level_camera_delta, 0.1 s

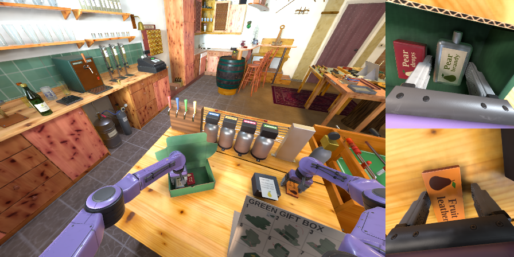R 584 749 379, 0 100 0, -90 0 44, 79. L -82 745 416, 0 100 0, -98 0 -20, 65. Base. Camera 766, 0 63 78, 100 0 0

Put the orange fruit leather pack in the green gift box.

R500500500500500500496 L500500500 B500500500
